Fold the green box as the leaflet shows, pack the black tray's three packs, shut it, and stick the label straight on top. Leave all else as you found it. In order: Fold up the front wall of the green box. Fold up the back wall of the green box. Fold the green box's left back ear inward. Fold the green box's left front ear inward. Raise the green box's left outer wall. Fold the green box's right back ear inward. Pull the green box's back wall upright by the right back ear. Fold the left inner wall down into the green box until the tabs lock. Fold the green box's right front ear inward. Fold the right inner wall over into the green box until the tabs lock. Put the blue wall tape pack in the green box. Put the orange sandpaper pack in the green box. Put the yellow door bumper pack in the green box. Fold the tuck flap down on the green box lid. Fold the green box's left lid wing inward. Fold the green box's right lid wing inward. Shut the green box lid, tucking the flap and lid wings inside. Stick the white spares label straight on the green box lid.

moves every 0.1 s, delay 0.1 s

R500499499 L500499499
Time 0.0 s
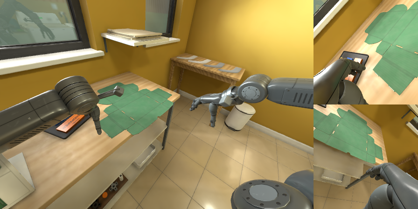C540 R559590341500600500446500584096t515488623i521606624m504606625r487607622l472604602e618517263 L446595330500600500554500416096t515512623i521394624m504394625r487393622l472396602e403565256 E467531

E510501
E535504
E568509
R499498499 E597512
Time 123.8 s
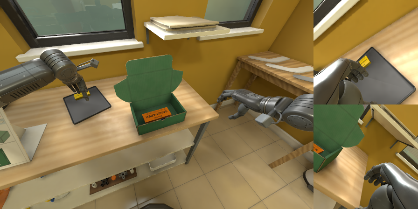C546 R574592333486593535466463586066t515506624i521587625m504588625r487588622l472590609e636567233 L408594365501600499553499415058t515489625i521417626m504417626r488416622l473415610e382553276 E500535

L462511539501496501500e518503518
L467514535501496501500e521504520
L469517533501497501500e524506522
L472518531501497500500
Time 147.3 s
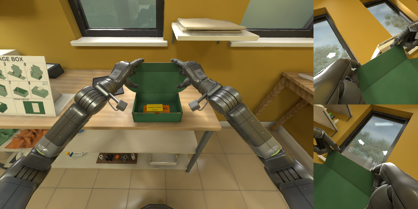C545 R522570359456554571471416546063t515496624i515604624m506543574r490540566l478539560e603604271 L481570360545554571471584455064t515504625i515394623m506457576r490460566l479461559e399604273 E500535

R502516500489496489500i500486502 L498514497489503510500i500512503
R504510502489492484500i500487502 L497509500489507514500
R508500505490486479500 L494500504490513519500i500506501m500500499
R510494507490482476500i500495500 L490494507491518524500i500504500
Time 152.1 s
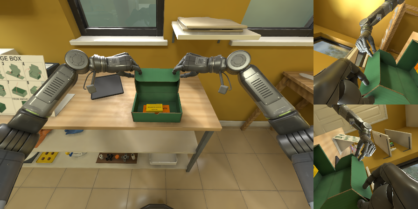C546 R525571366455569557414450492018t513522624i516567625m507543569r490540561l479539556e604580284 L479571367548569555414550512017t513479624i516438624m506455564r490458558l479459552e398580287 E500535

L503501500t502498500i499496501m500501504r500501503l500501503
Rt503501500r500500501 Lm500500504r500501503l501501503
R500499499500500500500 L500499499500500500500t503498500r500501503l501501503
Rt504503500 Lm500500503r500500503
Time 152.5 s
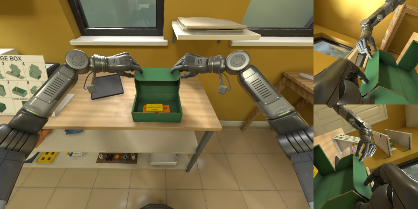C546 R524571366455569556414450492024t514518625i515572625m507543574r490540566l478539559e603580284 L479570367548569555414550512020t512480624i515434625m506457568r490459561l478460555e398580287 E500535

R500499499
Rt504504500 Ll500500501
Rt503505500
L502500500t502498500m500500501
R498499499t503506500i500499500 L503502500i501500500
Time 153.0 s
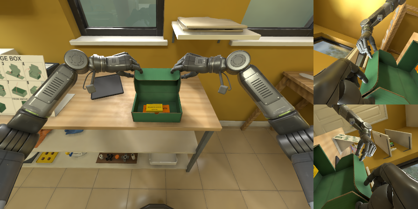C546 R525571366455569556413450492025t515518625i515573625m507543574r490540566l479539559e604580284 L478570367548569555414550512021t513481624i515433625m506457571r490459563l479460557e398580286 E500535

R497500499500499501500 L505503501500501500500r500500501l500500501
Rt503506499i500498500 Li500499500m500500501
Rt503507499
Ri500499500 Lt502498500
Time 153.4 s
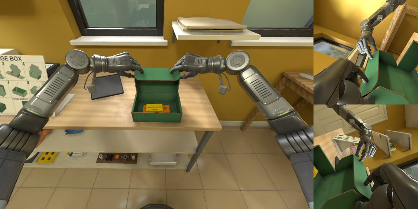C546 R524571366455569556414450492023t515519625i515572625m507543574r490540566l479539559e603580284 L479570367548568555415551512022t513481624i516432625m506457572r490459564l478461558e399580287 E500535

hold
Lm500500501
R499501494502498500500t502505499i500501500 L502504495501502501500r500501501
R498505483504494498500i500502500 L501508484504506503500i500498501l501500501
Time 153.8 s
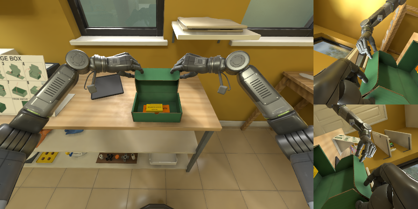C546 R524571366454569556414450491023t515520625i515572626m507543574r490540566l479539559e603580283 L479571367548568555415550513022t513481624i515432625m507457573r490459564l478461558e399580286 E500535

R498509474506490497500 L501512475506509504500t502499500i500495500m500499501
R498512471507489496500 L501515472506511505500i500495500r500500501
R499514472507489495500t502504499 L501517473506511505500i500496500
R499517474507490494500 L501519474507511506500t503498500
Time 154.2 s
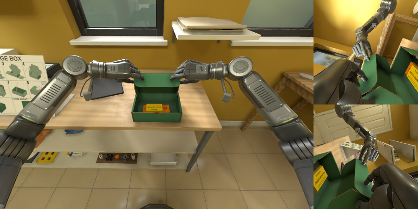C546 R524576356451566556413456475023t515521624i515575626m507544574r490540566l479539559e607585279 L479576357551567554414544528027t513483624i515426625m507456574r490460566l479461559e395584282 E500535

R499519476506490493500 L501521475507510507500t503497500
R499521478506491492500t502503500 L501522477507509508500e492504491
R499523479506492491500 L501523480507508509500t503495500
R499525482507493490500t501503500i500499499e507502492 L501525482507508510500i501501500
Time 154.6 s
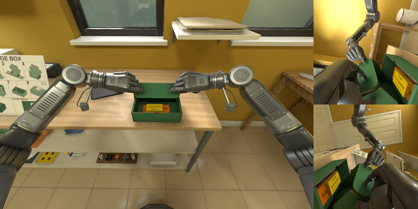C546 R524584347451567556413468461024t516520624i515575626m507544574r490540566l479539559e609587275 L479584348551567554415531542029t515483625i515424626m507456574r490460566l479461559e391586278 E500535

R498523485506494491500t501503500e506501493 L501523485506506509500
R499518489505496493500i500498500 L501518489505505507500t501493499i501506499r500500499
R499512493503497496500t500503500i501500500 L501512493503503505500t500491499i500509499m500500497r500500497l500500498
Rt499506499i501496500m500500499r500500499
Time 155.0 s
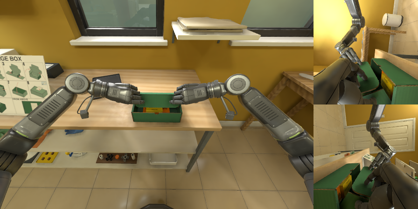C545 R523591343454567558413479455024t517520624i515575625m507544574r490540566l479539559e611588273 L479592344548568556415520549027t516483625i515425625m507456574r490460566l479461559e390587276 E500535

Rt499508499i501494499m500500497r500500497l500500498 Lm500500497r500500497l500500497
Rt499500500i499500500m499500500r500500501l501500500 Lt500491499i501507499m500500497r500500497
Rr500500501l500500501 Lm500500497r500500497l500500498
Rt499498500i499502501m500500502 Lt500495499i500504499m500500497r500499498l500499498
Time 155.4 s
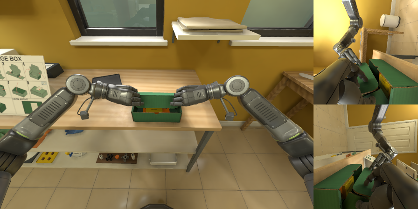C546 R523592343454568558414480454024t515519624i515573625m506543573r490540566l479539559e611588273 L479592344548568556415519549020t515478625i516430625m507456569r490460561l479460556e390588276 E500535

Rm500500501 Li500502500
Rt500501500 Lt500498499i500501500
Lt500499500i500499500m500500501r500500501l500500501
Rt501503500 Lm500500503r500500502
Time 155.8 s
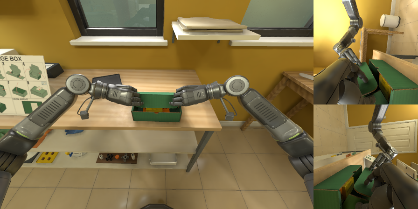C546 R523592343454568558414480454027t514517624i515575626m506543574r490540566l478539560e611588273 L479592344548568556415519549020t515478624i515431625m507456567r490459560l478459554e390588276 E500535

Lt500499500i500498500l501501502
R500501499501500499500t501504500 L501501499501500500500m500500503r500500502l501501502
R499507497502501496500i500499499 L501507498502501503500r500500502
R498514496503501494500t502505499 L501514497504501506500t500499500m500500502l500500502
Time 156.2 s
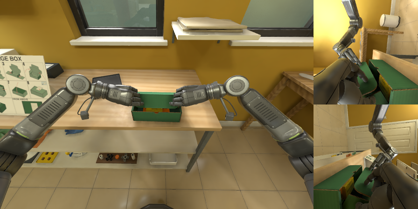C545 R523593342455568559413483454027t514517625i515576626m506543574r490540566l478539560e612588273 L479593344547568556415517550022t515480624i515429625m507456571r491459563l479461557e390588276 E500535

R498517496504501494500i501498499 L501517497505501507500
R499516496504500494500 L501516497504501506500r500500501l500500501
R499513496503500495500t501505499i501497500 L500512497503501504500
R499508498502499496500 L500509497502501503500m500500501
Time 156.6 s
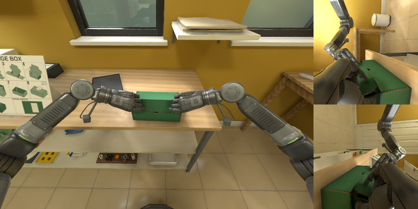C546 R523600341461568562412492454025t516519624i516575625m506543574r490540566l478539560e612589272 L479600343542568560415508552023t515480625i515429625m507456572r491459564l479460558e389589275 E500535

R499504499t500504500
Lt500500499i500497501m499500502r500500502l500500501
Ri499498500
Lt501500500
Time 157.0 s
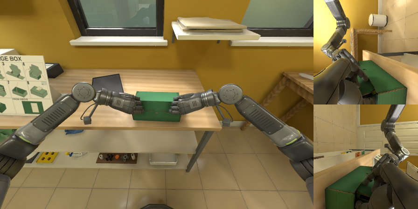C545 R523601341462568562412494453024t515520624i516574625m506543574r490540566l478539560e612589272 L479601342541568560415506552025t514481624i515427626m506456574r491460566l479461559e389589275 E500535

Rt500502500i499499500
R500498499498500509500t500496500i499506500 L500497499497499492500t501505500i500494499
R501495500494500523500t500493500i499509500 L501494500491497479500t501509500i499492499
R503493500490500534500t500492500i500508500 L499493501487495468500t501509500
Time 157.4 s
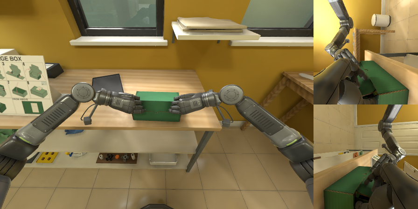C545 R523600341453565560414481453029t515517624i514579625m506543574r490540566l478539560e612592269 L479600342549566557416519550032t514485624i515421625m506456574r491459566l479461559e389592273 E500535

R505492501489500539500t501493500 L497492502485495464500t501507500
R506493502488502540500t501494500 L495493503485496463500t502505500e512538480
R506494503487503540500 L494494504485496462500e518539480
R505495504486509535500 L494496505484491466500t504502500e516536477
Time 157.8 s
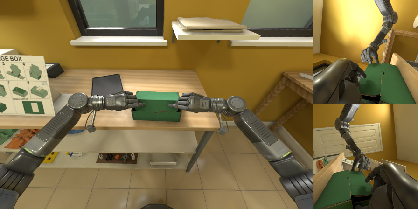C545 R524596341428545553432438460037t513510624i515583625m506543574r490540566l478539560e609605263 L479596343571550550431561539039t513491624i515418625m506456574r491459566l479461559e392602267 E500535

R503495505483516527500t503498501 L497497506481485473500t505501501e510529475
R499497505482519513500i500499500 L501499505480482486500e495509482
R495498505482517498500t504499501 L505500505482484501500t506501501
R493499506483515488500t505498500 L507500505483486511500t506502500
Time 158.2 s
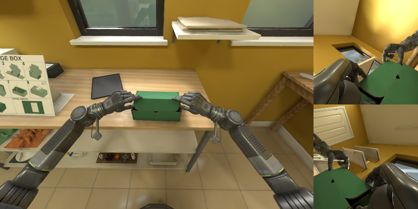C545 R524594344430539561446416492037t512511625i515583625m506543574r490540566l478539560e607613254 L478594346572544554445584505038t513489624i514417625m506456574r491459566l479461559e391609259 E500535

R493500505485513485500t504500500i501497500e540436519 L507500505486488515500t504500500i501504500
R494500503490509485500t503505500i501492500m500500499r500500499l501500498e531435521 L505501503491492515500t501494500i501508500m500500499r499500498l500500499e476447517
R495501502494505485500t501506500m500501498r500500497e521439522 L503501502495496515500t499493500m501500497r499500497l500500497e487458516
R497501501496503485500t501507500i501493500m500500497l501500497e514442521 L503502501496498515500t499491500i501508500
